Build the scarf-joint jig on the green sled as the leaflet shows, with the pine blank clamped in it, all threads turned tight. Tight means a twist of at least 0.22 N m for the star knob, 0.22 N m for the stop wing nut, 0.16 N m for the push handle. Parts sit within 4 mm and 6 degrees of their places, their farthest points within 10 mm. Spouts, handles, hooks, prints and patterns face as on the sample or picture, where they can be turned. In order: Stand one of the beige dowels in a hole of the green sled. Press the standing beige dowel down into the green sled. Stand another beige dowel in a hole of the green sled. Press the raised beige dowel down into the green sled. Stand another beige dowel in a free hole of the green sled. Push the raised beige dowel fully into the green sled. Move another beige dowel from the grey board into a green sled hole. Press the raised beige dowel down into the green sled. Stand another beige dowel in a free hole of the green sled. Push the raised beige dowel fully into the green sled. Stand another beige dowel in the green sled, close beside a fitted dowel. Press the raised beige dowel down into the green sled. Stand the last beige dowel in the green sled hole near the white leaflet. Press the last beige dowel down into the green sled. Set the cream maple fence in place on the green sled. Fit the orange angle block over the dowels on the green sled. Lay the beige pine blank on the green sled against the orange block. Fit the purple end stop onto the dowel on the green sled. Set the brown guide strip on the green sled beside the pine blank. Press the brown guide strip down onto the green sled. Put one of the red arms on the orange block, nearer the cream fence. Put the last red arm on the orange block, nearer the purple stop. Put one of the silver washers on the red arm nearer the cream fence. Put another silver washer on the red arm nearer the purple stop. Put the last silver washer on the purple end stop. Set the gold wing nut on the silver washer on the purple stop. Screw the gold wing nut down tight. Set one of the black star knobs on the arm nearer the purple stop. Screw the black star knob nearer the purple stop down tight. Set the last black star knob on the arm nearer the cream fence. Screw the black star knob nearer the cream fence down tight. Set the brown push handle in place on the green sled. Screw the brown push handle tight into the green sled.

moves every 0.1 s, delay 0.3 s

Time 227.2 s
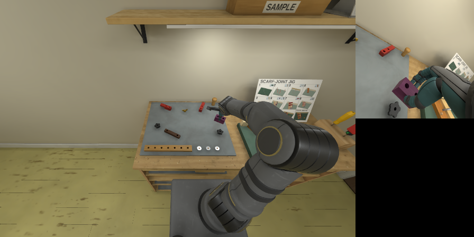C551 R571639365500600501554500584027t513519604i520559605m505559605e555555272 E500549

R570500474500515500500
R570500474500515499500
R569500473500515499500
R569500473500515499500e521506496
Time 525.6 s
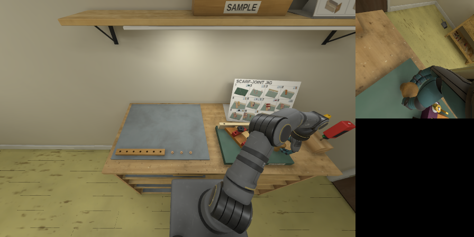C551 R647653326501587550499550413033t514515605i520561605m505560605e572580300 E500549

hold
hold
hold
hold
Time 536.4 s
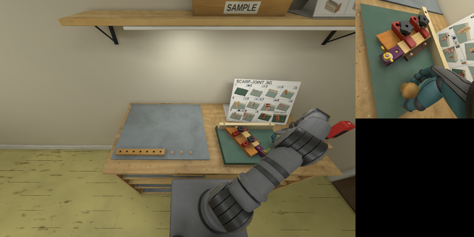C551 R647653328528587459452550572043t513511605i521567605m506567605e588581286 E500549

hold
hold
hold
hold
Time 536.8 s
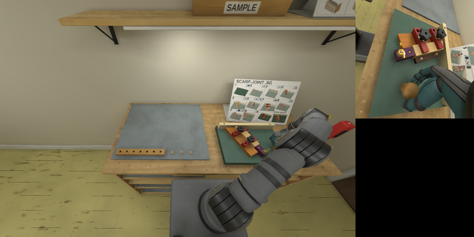C551 R647654327538587468434550556043t513511605i521567605m506567605e588580285 E500549

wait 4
Rt499505500i499495500m500495500
hold
Ri500495500
Rt500499500i500495500m500495500
Rt500501500i500499500m500499500
Rt501515497i499494499m500494498
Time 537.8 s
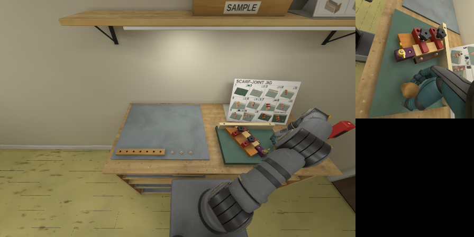C551 R647654327538587468434550556037t513514605i520563605m506563605e588581285 E500549

Rt503531491i498488497m499488496
Rt504541483i498481494m499482492
R500500501500503500500t504538484m499482493
R500500502500510500500t504539484i498480494m500480493
R501500502500521500500m500480492
R502500503500534500500
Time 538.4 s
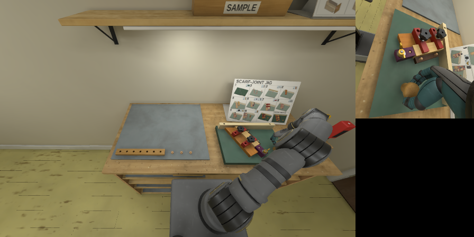C551 R647654327538587468434550556033t513516604i520561605m505562605e588581285 E500549

R503500503499544500500
R503500503499550500500
R504499502499553500500
R504499501499553499500
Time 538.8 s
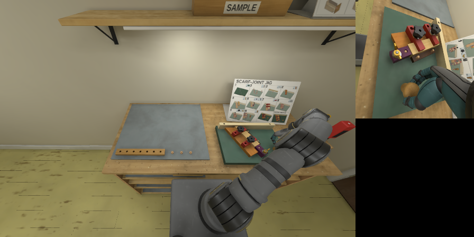C551 R647654327531587462445549567032t512516605i521560605m506562605e588581285 E500549

R504499501499553499500
R504499500499553499500
R504499499499553500500t506540482
R503499499499553500500
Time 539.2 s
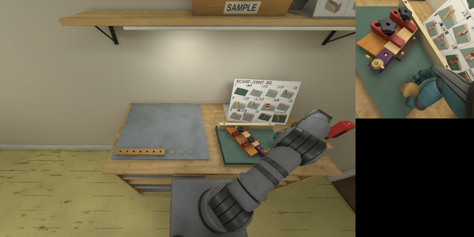C551 R648654327506587451488549586032t512516605i521560605m506562605e587581287 E500549

R503499498499553500500
R503499498499553500500
R502500497499553500500
R502500497499554500500e490498511
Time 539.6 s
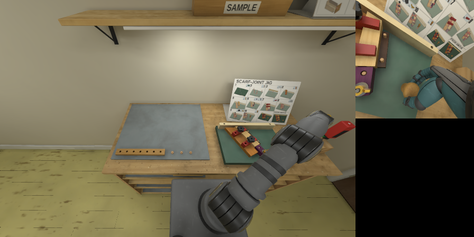C551 R648654327478587456537549579032t512516605i521560605m506562605e586580288 E500549

R501500497499550500500
R501499497499542501500
R500499498500533501500
R500499498500527501500
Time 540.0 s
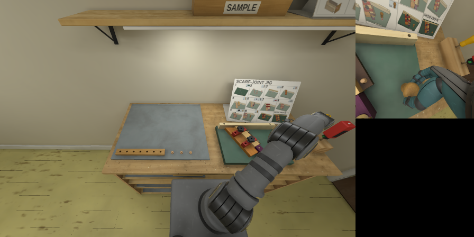C551 R648654327458587474574549545032t512517604i521560605m506562605e583579290 E500549

R500499498500525501500
R499499498499525501500t507539483
R499499498499525501500
R499499498500525501500
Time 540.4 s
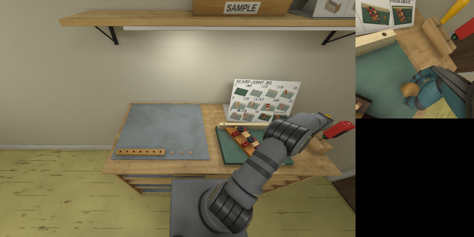C551 R648654327451587494586549511032t512517604i521560605m506562605e580579292 E500549

R499499499500524501500
R499499499500524501500
R499499499500524501500
R498499499500525500500
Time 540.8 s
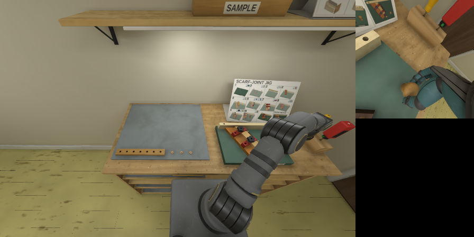C551 R648654327451587507586549487032t514517605i521560605m506562605e579579294 E500549

R498499499500525500500
R498499499500525501500
R498499499500524501500
R498499499500524501500
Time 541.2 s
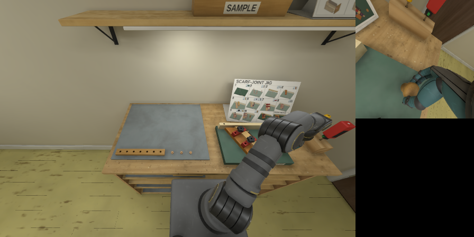C551 R648654327455587520580549465032t514517605i521560605m506562605e578579295 E500549

R498499499500524501500
R498499499501525501500
R498499499501525501500
R497499499501525501500
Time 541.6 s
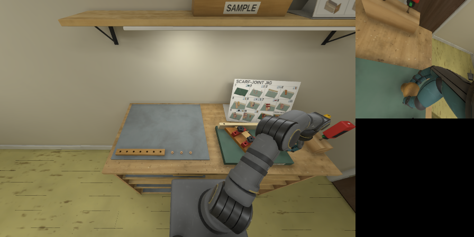C551 R648654327462587531568549445032t513517604i521560605m506562605e576579296 E500549

R497500499500525501500
R497500499500525501500
R497500499500523501500t511538483m497478492
R497499499501519501500
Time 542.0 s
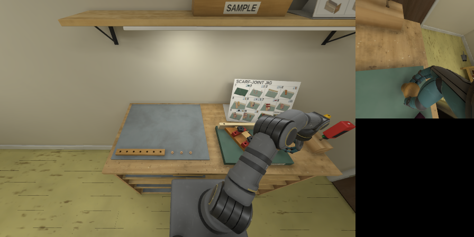C551 R648654327471587540551549429032t510517604i521560605m507563605e575579298 E500549

R497499499501514501500t513539483i496481494
R497499499501511501500
R497499499501509501500
R499499500500498500500t514539483
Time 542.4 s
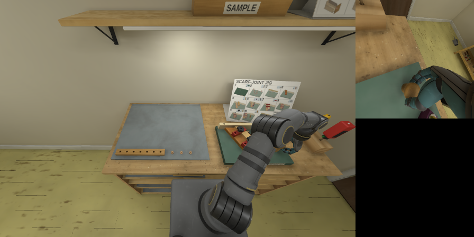C551 R648654327482587546532549419031t508517604i521559605m506563605e574580299 E500549

hold
Rt515539482
hold
hold
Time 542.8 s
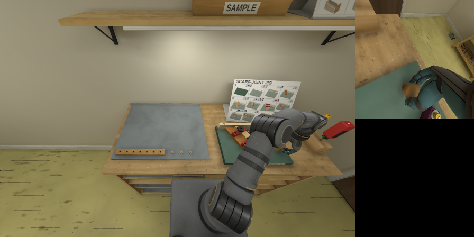C551 R648654327487587547526549417031t508518604i521559605m505563605e573580299 E500549

Rt507521494i498490497m500488497
Rt499500500i500499500m500499500
Rt499499500i500501500m500501500
Rt499499500i500502500m500502500
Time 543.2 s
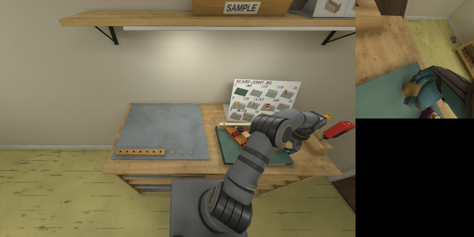C551 R648654327485588546530548418031t511517604i521559605m505563605e574580299 E500549

Rt500499500i499502500m500502500
Rt500498500i499502500m500502500
Rt502491499i499508500m500508500
Rt502488499i499515499m500513500
Rt502490500i499511500m500510500
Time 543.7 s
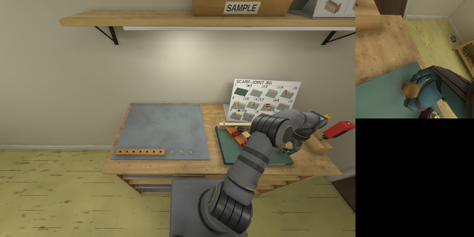C551 R648654327485587546529549418037t509515604i522563605m505565605e574580299 E500549

Rt502495500i499505500m500504500
Rm500499500
Rt501501500m500498500
hold
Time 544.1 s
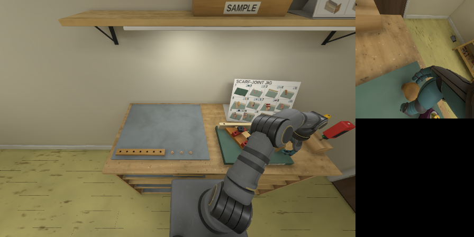C551 R648654327485587547529549418060t512504604i520575605m505577605e574580299 E500549

R500499500
R500494500
R500486500
R500472500
R500456500
R500443500
R498435498
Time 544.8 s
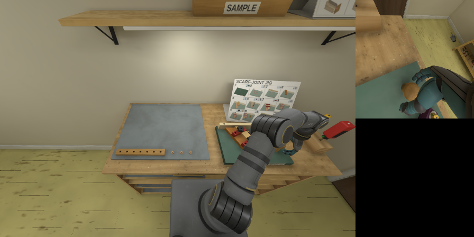C551 R648653327485587547529549418058t513504604i520575605m505575605e574579299 E500549

R492439494
R484450488
R479469486
R481488486
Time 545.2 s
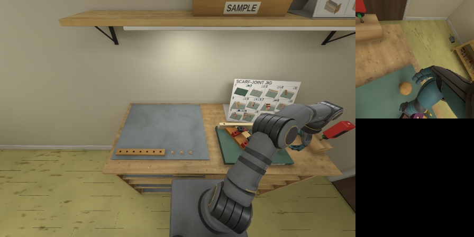C551 R648637326485587547529549418058t513504604i520575605m505575605e573576296 E500549

R486500491
hold
hold
hold
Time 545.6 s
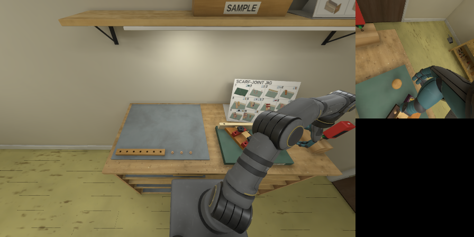C551 R643625323485587547529549418058t513504604i520574605m505575605e567569292 E500549

hold
R500500500
hold
hold
R501500500
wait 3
R500499500
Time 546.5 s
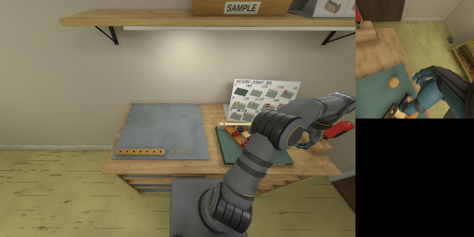C551 R642626321485587547529549418058t513504604i520574605m505575605e566567291 E500549

hold
hold
hold
hold
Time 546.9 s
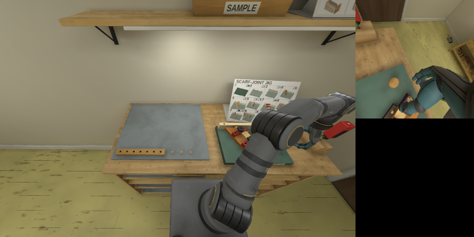C551 R642626321485587547529549418058t513504604i520574605m505575605e566567291 E500549

hold
hold
hold
hold
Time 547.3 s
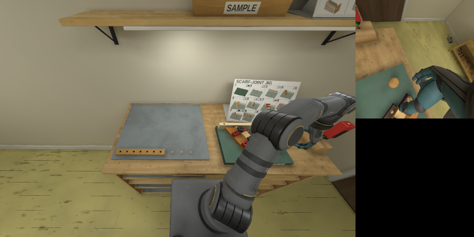C551 R642625321485587547529549418058t513504604i520574605m505575605e566567291 E500549

done
